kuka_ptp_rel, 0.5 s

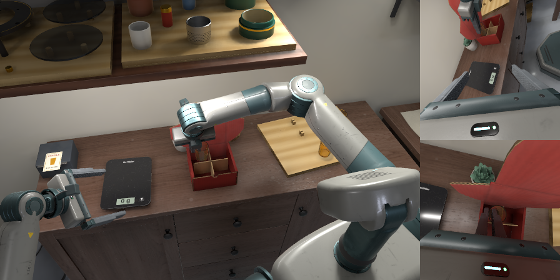R joints 102 2 -93 87 -101 96 99, 654 67 108, 37 -17 -91, -28 -96 7, 10. L joints 42 77 -18 109 -63 75 -65, 544 384 179, 34 -67 -66, -92 -10 -38, 128. Torso joints 549. Base. Camera -77 363 961, 63 -30 -72, -44 -90 -1

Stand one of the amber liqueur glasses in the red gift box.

R: PTP_REL {A1 -2.88, A2 -0.16, A3 -2.04, A4 0.61, A5 -2.63, A6 -1.82, A7 1.46}
R: GRIP(13.2)
L: PTP_REL {A1 -0.06, A2 0.05, A3 0.03, A4 0.03, A5 0.04, A6 -0.05, A7 -0.02}
